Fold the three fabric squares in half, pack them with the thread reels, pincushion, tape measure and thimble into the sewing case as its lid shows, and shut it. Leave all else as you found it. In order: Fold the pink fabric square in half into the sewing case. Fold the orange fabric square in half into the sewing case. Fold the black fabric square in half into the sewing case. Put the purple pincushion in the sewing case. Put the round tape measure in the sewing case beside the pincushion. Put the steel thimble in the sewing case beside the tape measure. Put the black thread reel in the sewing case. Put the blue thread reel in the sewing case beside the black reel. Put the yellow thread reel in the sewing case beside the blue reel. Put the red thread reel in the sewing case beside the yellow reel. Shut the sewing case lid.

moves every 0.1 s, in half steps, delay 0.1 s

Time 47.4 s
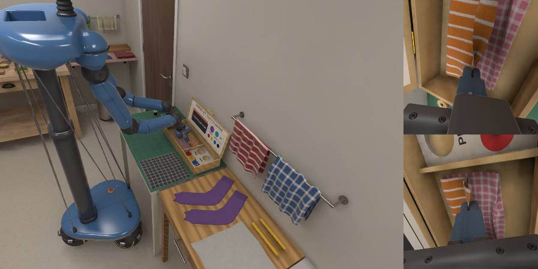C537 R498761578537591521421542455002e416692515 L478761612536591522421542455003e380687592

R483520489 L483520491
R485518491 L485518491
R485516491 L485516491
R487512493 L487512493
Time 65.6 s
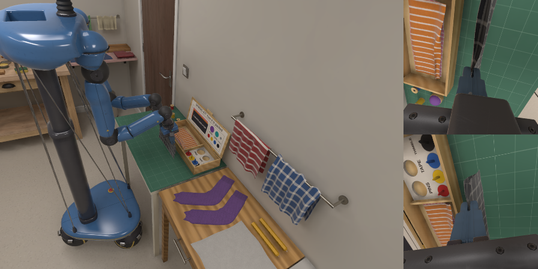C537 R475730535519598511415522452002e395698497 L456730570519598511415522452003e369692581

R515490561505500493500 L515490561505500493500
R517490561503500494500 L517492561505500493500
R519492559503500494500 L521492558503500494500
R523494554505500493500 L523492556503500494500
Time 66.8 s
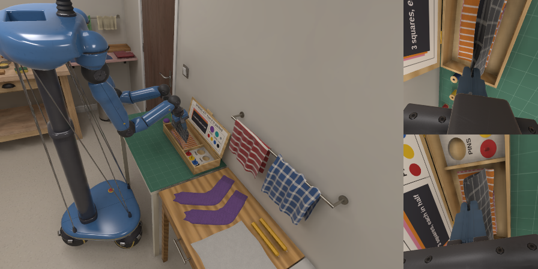C537 R493727571532593519419537454002e414693512 L473728605532593518419537454003e377689590

R546504542502500496500 L548504542504500496500
R546504538503500494500 L546506538502500496500
R543506534 L541506533502500496500
R537508529502500496500 L537508527504500496500
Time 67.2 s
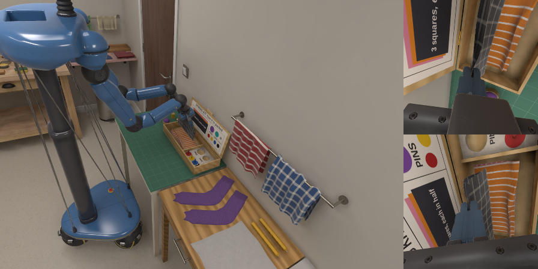C537 R504729581535592520420540455002e422689519 L484729615534592520420540455003e385684594

R532514521 L532514521
R525528516502500498500 L528528518
R521538512 L521538514500500498500
R517536509 L515538509
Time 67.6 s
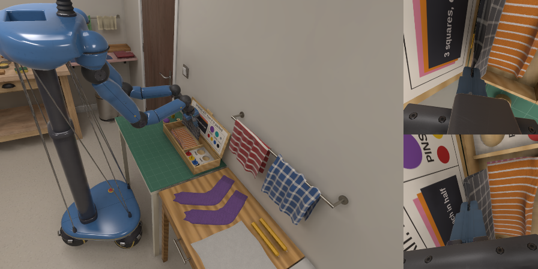C537 R511733586536591521421542455002e427685524 L492733620536591522421542455003e392680596

R510528505 L510528505
R504516502 L504514502
L500504500
R498498500
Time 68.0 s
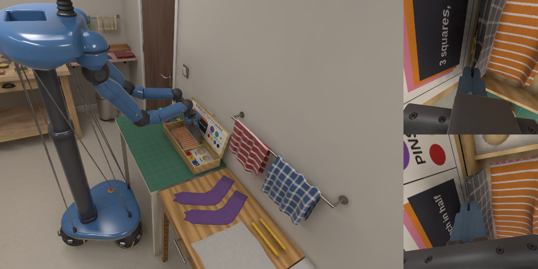C537 R514739587537591521421542455002e430684525 L494739622536591521421542455003e394677597

hold
hold
hold
hold
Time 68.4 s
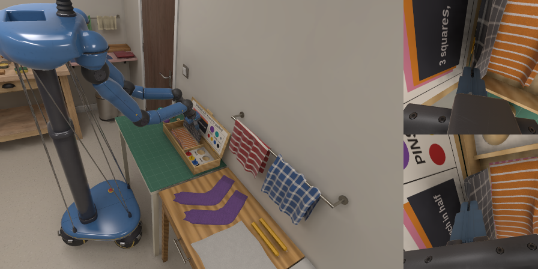C537 R514739587537591521421542455002e430684525 L494739622536591521421542455003e394677597

hold
hold
R498504498 L498504500
R498510498 L496510498
R496518498 L494516497
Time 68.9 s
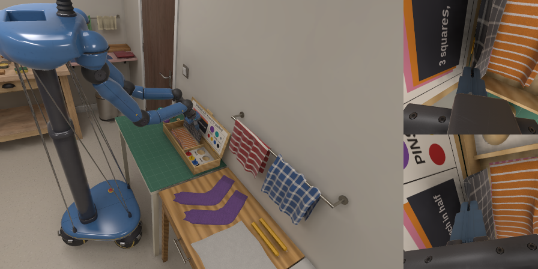C537 R514739587537591521421542455002e429684525 L494740622536591521421542455003e394677597

R494520497 L494520497
R489520493 L490520495
R485520491 L485520491
R481518490 L483518489
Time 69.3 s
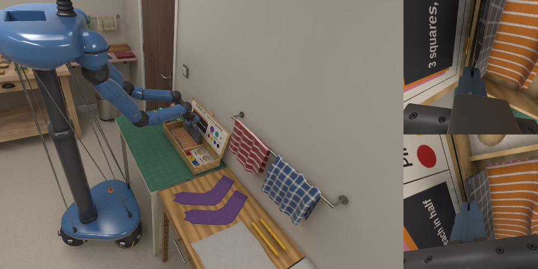C537 R512744587537591521421542455002e428685524 L493744621536591521421542455003e393679597

R479516488 L481514488
R479516488 L479516488
R481516490 L481518490
R483518491 L483518489
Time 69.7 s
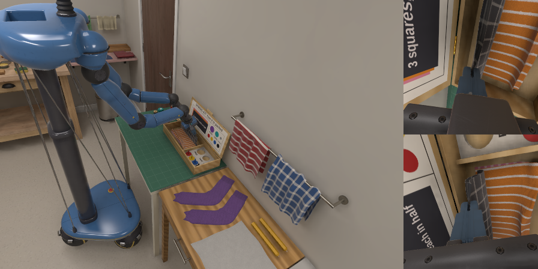C537 R508748584537591521421542455002e424688522 L488748619536591521421542455003e389682595

R483520491 L483520489
R483520489502500498500 L483520491502500498500
R485520489 L483520491
R485520491 L485520491
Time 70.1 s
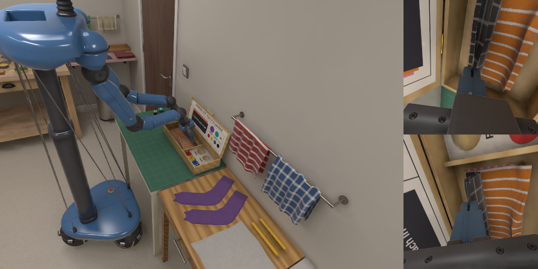C537 R505752582537590521421543456002e421690519 L485752617537591522421542455003e385684594

R483520491 L485520491
R485522491500500498500 L485520491
R487522491 L487522491500500498500
R487522491 L485524493
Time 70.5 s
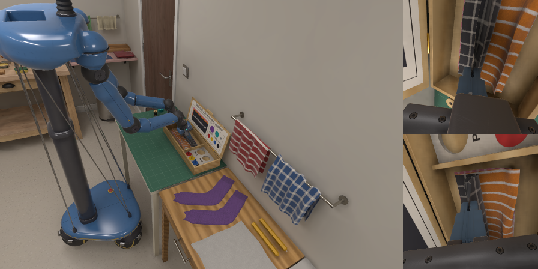C537 R501757580538590522422544456002e418691517 L481757614537590522422543456003e382686593

R487522493502500498500 L487522493502500498500
R487522493 L487522491
R485522493 L485522491
R485522491502500498500 L485522493502500498500
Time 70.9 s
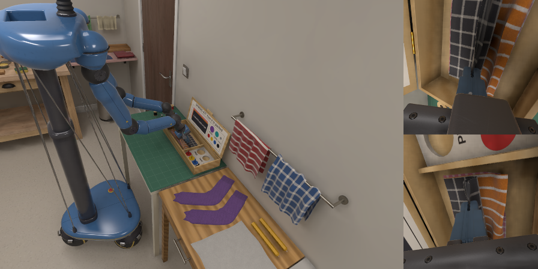C537 R498762578539589522422545456002e415692515 L479762613539589523422545456003e379688592

R485520491 L485520491
R483514491502500498500 L483514489500500498500
R483510489 L483508491500500498500
R485504491 L485506491
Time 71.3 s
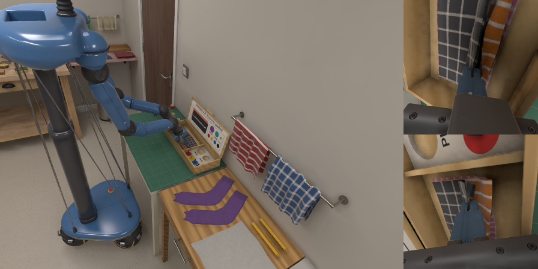C537 R495767576540589523423546457002e412694513 L475767611540589523423546456003e376689591

R487500493 L489502493
R494500497 L494500497
L498500498
R500500500
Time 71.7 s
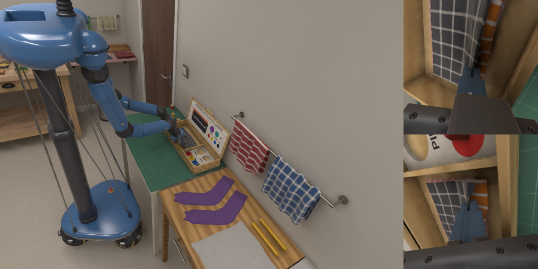C537 R492767575540588524423547457002e410695511 L473767609540588524423547456003e373690591

hold
R500500500500500498514 L500498500502500500513
R500498500
R500496500 L500496500
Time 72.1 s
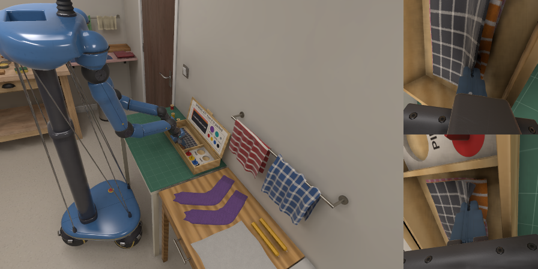C537 R492767575540588524423547457002e410695511 L473767609540588524423547456003e373691591

hold
hold
hold
hold
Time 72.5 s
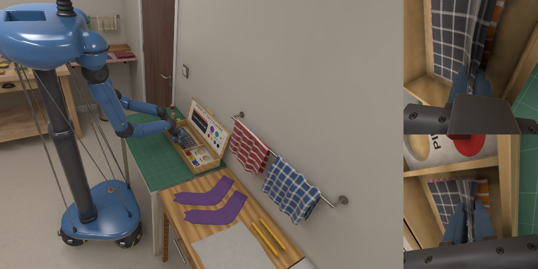C537 R492767575541588524423547457016e410695511 L473767609540588524423547456016e373691591

hold
R496490498 L496490498
R492480495 L492482495
R487472491 L487474493
R485466491500500502503 L483466491498500500503
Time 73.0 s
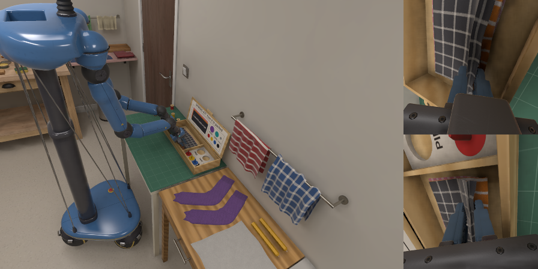C537 R492765574541588524423547457016e408695510 L472765609540588524423547456016e372691590

R481460490497500506500 L483458489496500504500
R481456488495500508510 L481456490495500510511
R485456489493500513500 L483456493493500513500
R491458491491500515509 L486458497491500513509
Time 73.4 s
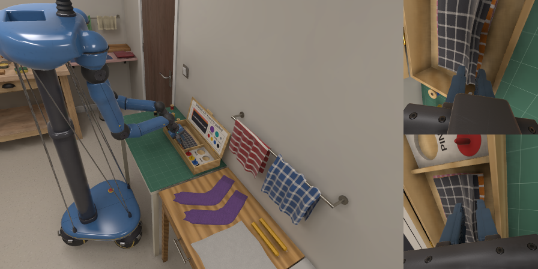C537 R488756572538590522422544456026e405696507 L468756607537590522422543455026e367693590

R497458490491500515500 L488458501491500515500
R499460488493500513505 L490460503493500515505
R499470488493500511500 L492468505493500511500
R501478490495500508500 L492478505495500508500
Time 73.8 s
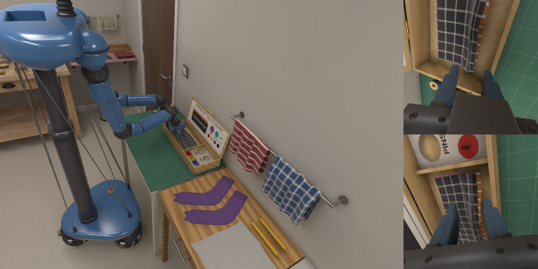C537 R486747570528595516418532453040e408695509 L465747607528595516418532453040e369692591

R502486496 L494488505
hold
hold
hold
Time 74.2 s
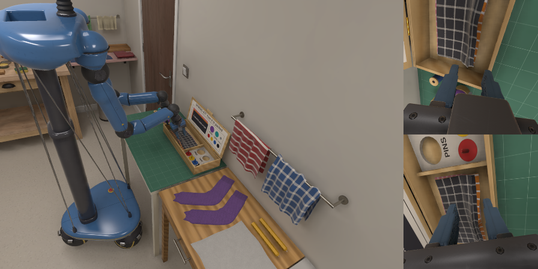C537 R487744568524596514417528453040e410695510 L464744607524596514417528452040e371692592

R501498490 L498498502498494500500
R502496480 L495498507498488498503
R502494472 L491498509496482496500
R503492464500500502500 L489496511493476495506
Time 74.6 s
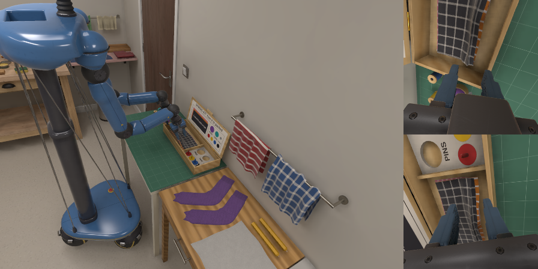C537 R487743566524596514417528453040e410695509 L463744608524596514420528447040e370692592

R504490457 L487496513493472495500
R506490455 L485498515493470495500
R506490453498500500500 L485496515493470495500
R506490455 L485496515493470495505
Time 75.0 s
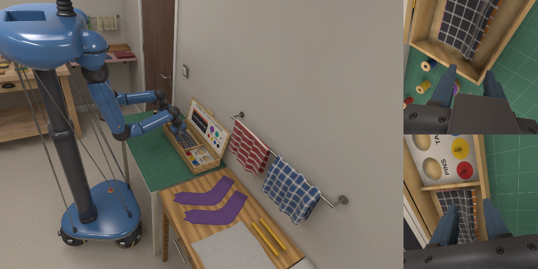C537 R488741556523596514416527452040e408696506 L461743611525596515435528429046e367693592

R504490455 L485496515493470495500
R504490453 L485496515491470493503
R506490453 L485496515491470493500
R504490453 L485496515493470495500
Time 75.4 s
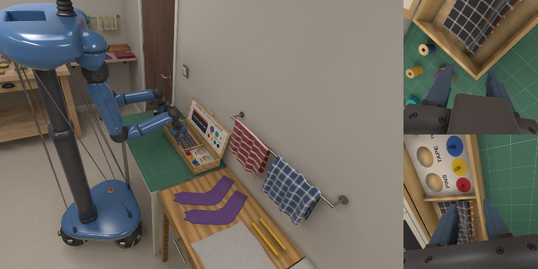C537 R489739546523596514416527452040e405697502 L457742615526595515454526415054e364694593

R504490453 L485496515493470495500
R506490455 L487496515493470495505
R506490455 L487496513493470495500
R506490453 L485496515493470495500
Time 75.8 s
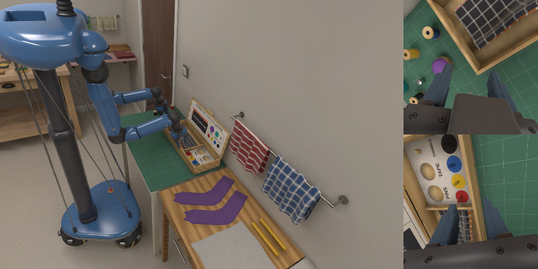C537 R490737536524596514416527452040e404697500 L454742618527595516477522405059e361695593

R504490453 L485496515493470495500
R504490455 L485496515492470495505
R504490455 L487496515492470495500
R506490453 L487496515493472495500
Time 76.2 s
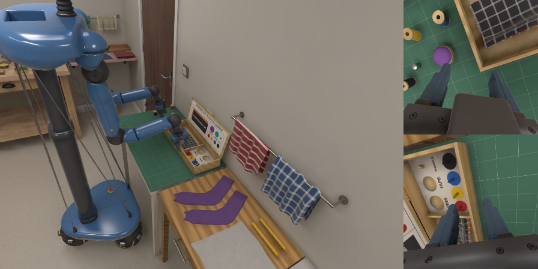C537 R491735525524596514416527452040e402697498 L451741622527595517501517401064e358695593

R506490453 L485498515493472493500
R506490455498500502500 L485496515493470493505
R504490455 L485496515493470495500
R506488453 L485496515493470495503
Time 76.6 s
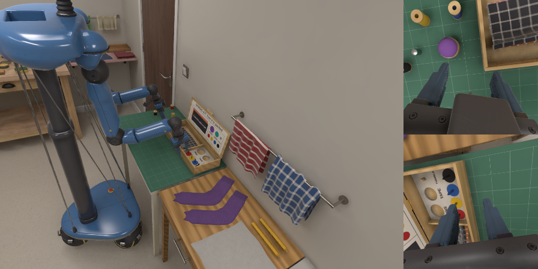C537 R493733515523596513416526452040e403697497 L448740625528594518524511403069e356696593

R506490453 L485496515493470495500
R504490455 L485496515493470495500
R504490457 L487496513493472495500
R505492461 L489496513493474495503
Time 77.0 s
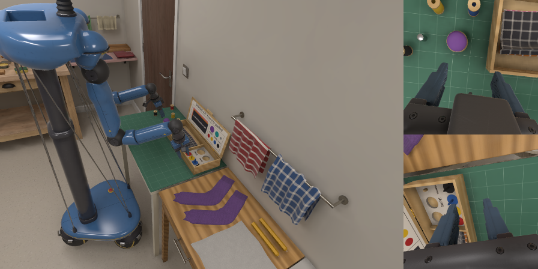C537 R494730505523596513416526452040e404697496 L445739628528594519546505411072e353696593

R503494470 L491498511494480497500
R502494478 L493500507496486498500
R501496488
L498500502500498500500
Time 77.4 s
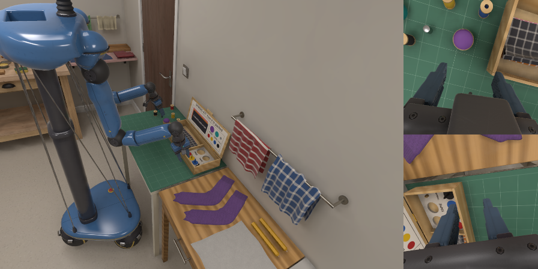C537 R494729499523597513416526452040e405697495 L443739630528594520558500418075e352696593

R500500500
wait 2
L496498502 B500499499
L493498507 B500498497
L489500509500498500500 B501498496
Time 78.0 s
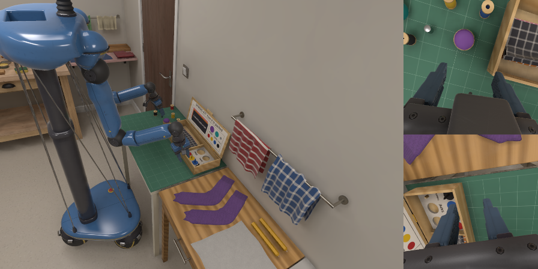C537 R495729499523597513416526452040e405697494 L443739631527594520558500418075e352697593

L487500511500496500500 B501497494
L483500518 B501495492
L478498522500496500500 B501494490
L474498524 B502493489
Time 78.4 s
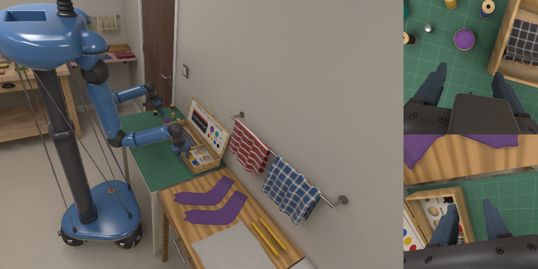C537 R495729495523597513415526453040e406697492 L443739631527594520558500419075e353697592

L472500527500494500500 B502492488
L469500531500494500500 B502491486
L465500535502494500500 B502491484
L461500538502492500500 B502490483
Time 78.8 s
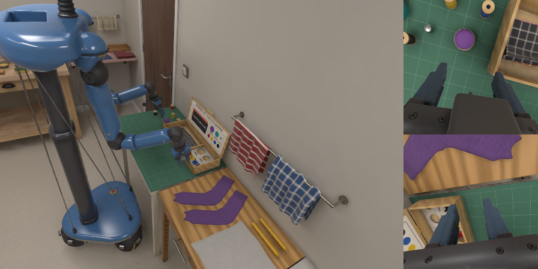C537 R496729486523597512414526457040e407697487 L443739631528594519558500418075e354697589

L457500540500492500500 B502489482
L456498542500492500500 B503488481
L454498542500492500500 B503488480
L452500546500492500500 B503487479
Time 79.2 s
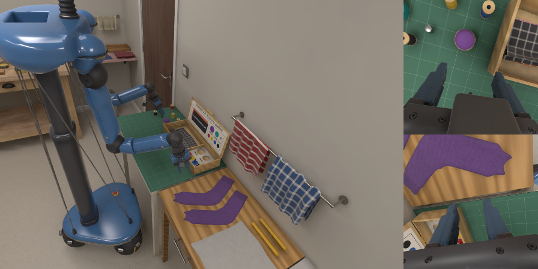C537 R496729474524597511411526462040e407697481 L442739631528594520558500419075e356698584

L450500549500492502500 B503487478
L448500549502490502500 B503486477
L448500549502490500500 B503486477
L446500551500490500500 B503486477
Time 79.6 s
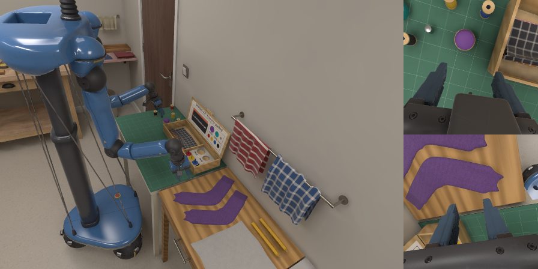C537 R496729460525597509409526468040e408697472 L442739631528594520558500418075e360698578

L446498551500490500500 B503486476
L446500553500490500500 B503485476
L446500553502490502500 B503485476
L446500551502490502500 B503486477
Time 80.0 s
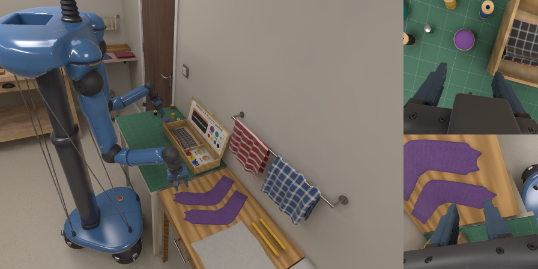C537 R495729444525597507407526475040e407697463 L443739631528594519558499419075e365698570

L448498549500492500500 B503486477
L448500549500492500500 B503486477
L448500549500490500500 B503487478
L452500546500490500500 B503488479
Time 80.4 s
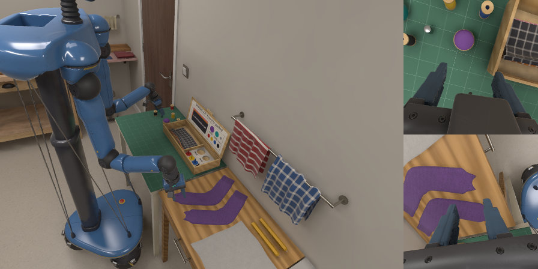C537 R492729429526597505405526482040e407697454 L443739631528594519557500418075e371698563

L454500546502492502500 B503488480
L456500544502492502500 B502488480
L457500540500492500500 B502488481
L461498536500492500500 B502489483
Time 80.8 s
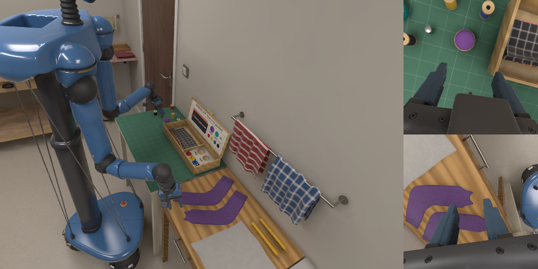C537 R489729416526597504404526488040e405697446 L443739631528594520558500418075e378698557

L463498535500494500500 B502490484
L467500533500494500500 B502492485
L473500531500494500500 B502493487
L476500528500496502500 B502493489
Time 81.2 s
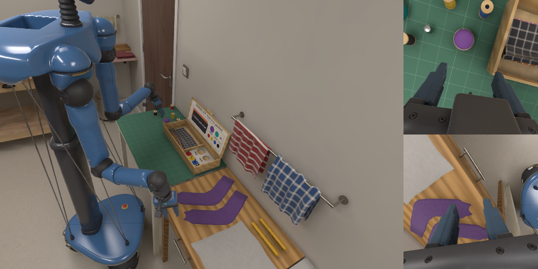C537 R486729405526597502404526493040e404697440 L443739630528594520558500418075e383698554

L478500524500496502500 B502494490
L479500516 B501495492
L485500511502498500500 B501496493
L489500511500498500500 B500497495
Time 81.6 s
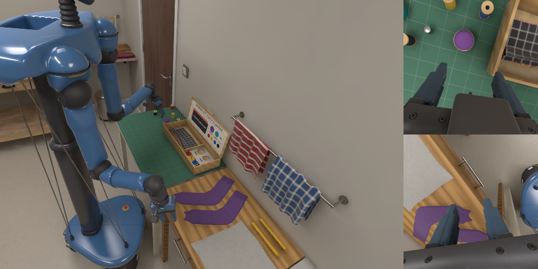C537 R484729399526597501404526495040e403697436 L443739631528594519558500418075e386698552

L493500509500498500500 B500498497
hold
hold
hold
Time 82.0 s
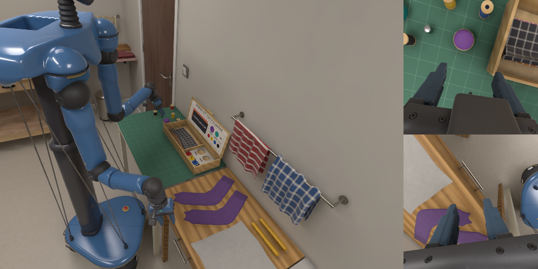C537 R483729397526597501404526497040e402697435 L443739630528594520558500418075e387698551

hold
hold
hold
R500502500 L500498500
R500510500e500510500 Le500510502
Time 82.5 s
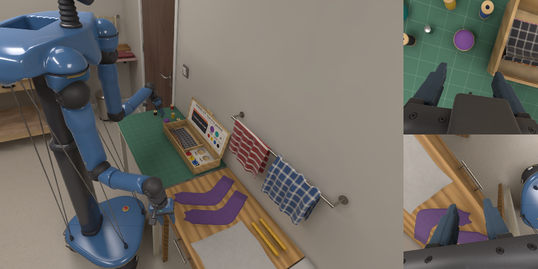C537 R483729397526597501404526497040e402697435 L443739631528594520558500418075e387698551

R500518500e500520500 Le502520504
R500522500e500526500 L500498500e503526506
R500526500e500528500 Le505528506
R500532500e500534500 Le505534508
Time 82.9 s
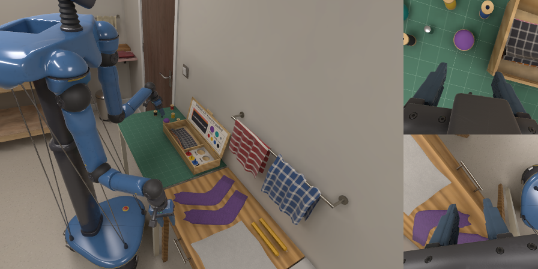C537 R483733397526597501404526497040e402700435 L443739631528594520558500418075e388701552

R500536500e500538500 Le505538510
R500538500e500540500 Le507538511
R500538500e500540500 Le507538513
R500538500e500540500 Le507538513
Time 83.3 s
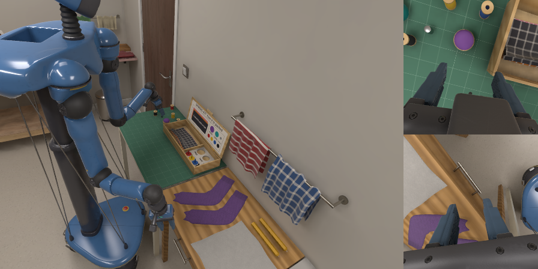C537 R483740397526597501404526497040e402708435 L443739631528594520558500418075e389709554

R500534500e500536500 Le507536513
R500530500e500532500 Le507532513
R500526500e500528500 Le507528511
R500522500e500522500 L500502500e505522510
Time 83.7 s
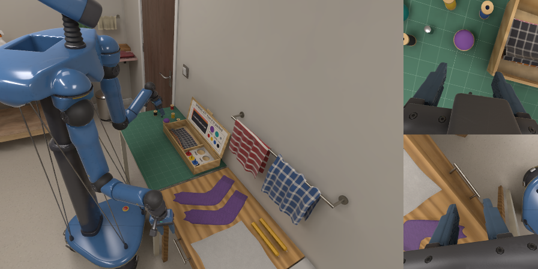C537 R483749397526597501404526497040e402717435 L443739631528594520558500418075e390717556

R500516500e500516500 Le503514506
R498508500e500508500
hold
hold
